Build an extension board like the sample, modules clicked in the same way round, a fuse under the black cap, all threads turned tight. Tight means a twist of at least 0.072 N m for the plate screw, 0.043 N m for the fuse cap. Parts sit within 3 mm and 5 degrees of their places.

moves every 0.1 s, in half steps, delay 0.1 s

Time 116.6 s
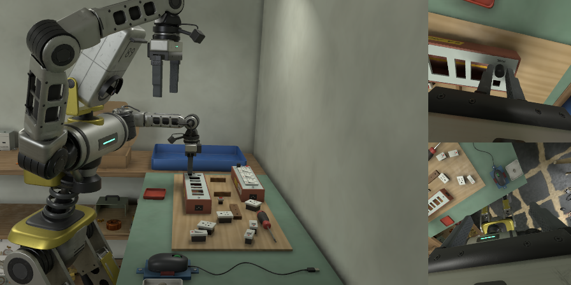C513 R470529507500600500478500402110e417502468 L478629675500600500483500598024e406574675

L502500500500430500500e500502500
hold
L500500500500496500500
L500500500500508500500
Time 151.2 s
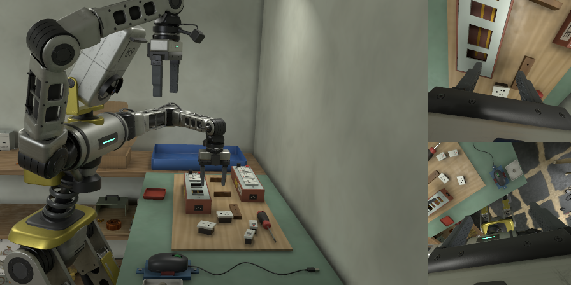C513 R470529507500600500478500402110e417502467 L505623612500600500599500515067e459567667

L543510401498498500500
L532530427
L520550453
L510554480
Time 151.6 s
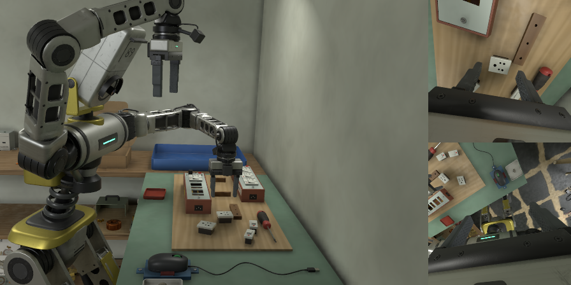C513 R470529507500600500478500402110e417502467 L514626591499600500599501516067e477566652

L503544495
L500526500
hold
hold
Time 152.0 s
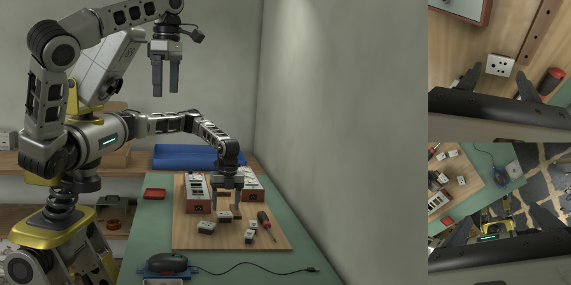C513 R470529507500600500478500402110e417502467 L515635588500600500599500516067e480569649

hold
L500510502500498500500
L500520502
L500524502
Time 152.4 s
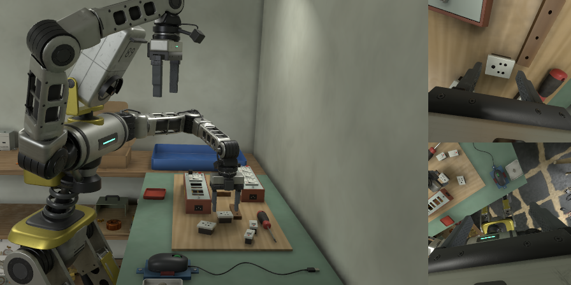C513 R470529507500600500478500402110e417502467 L515637588500600500599500517067e479570650

L500522500
L500514500
hold
L500500500
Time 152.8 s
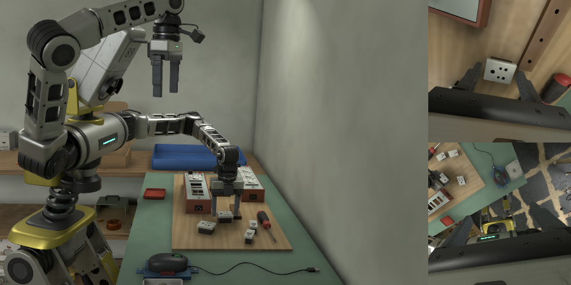C513 R470529507500600500478500402110e417502467 L515641588500600500599500517067e480572649

L500500500500500500460
L500500500500500500460
L500500500500500500460
hold
hold
hold
L500500500500500500490
L500500500500500500490
L500500500500500500490
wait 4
L500478500
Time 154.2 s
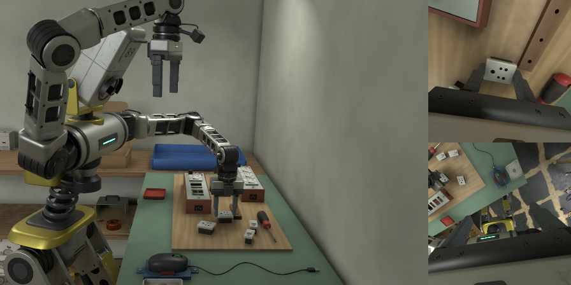C513 R470529507500600500478500402110e417502467 L515641588500600500599500517053e480572649

L500454500
L500428502500498500500
L497414505500492500500
L490426516500474500500
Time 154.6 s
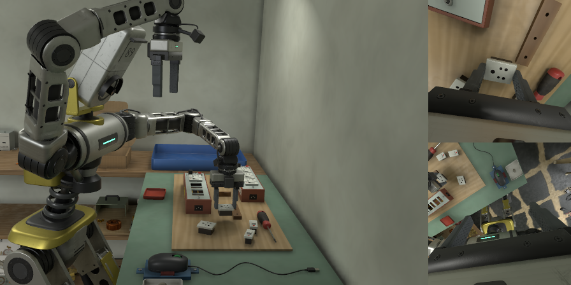C513 R470529507500600500478500402110e417502467 L515632588500600500598500518053e479569650

L484452529500452500500e477476522
L479478543500434500500
L475494552500420500500
L472500555500414502500
